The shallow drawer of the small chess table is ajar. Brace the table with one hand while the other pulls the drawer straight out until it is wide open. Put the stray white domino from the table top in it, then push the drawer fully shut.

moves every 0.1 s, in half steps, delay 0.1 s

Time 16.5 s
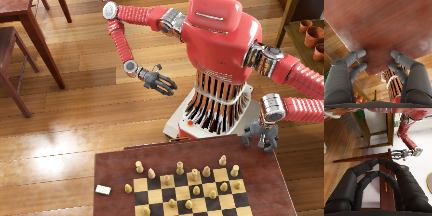C555 R497788476585511449502402483000t518494646i518506646m482506646r482494646e424752579 L579766390500600500407500537057t518536646i518464647m482464647r482536647e658728401

Li500497501
Lm500497501r500506501
hold
hold
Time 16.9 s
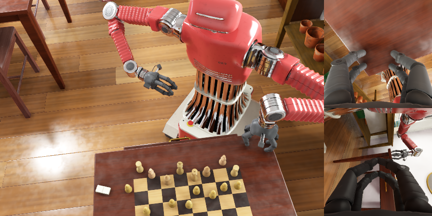C555 R497788476585511449502402483000t518494646i518506646m482506646r482494646e424752579 L579766390500600500407500537057t518536646i518464647m482464647r482536646e658728401

hold
R502498488t500500499i500499499m500499499r500501499
R500498476t500492500i500507500m500507500r500493500
R499496452t500483500i500516500m500516500r500484500
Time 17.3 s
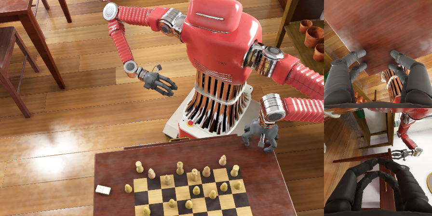C555 R497788473585511449502402483000t518492646i518507646m482508646r482493646e424756578 L579766390500600500407500537057t518536646i518464647m482464647r482536646e658728400

R497496434t500482501i500518501m500518501r500482501
R497496412t500488500 Lr500507501
R495496399t500496500m500507500r500493500
R497494392i500502500m500502500r500498500e496570401 Li500496501
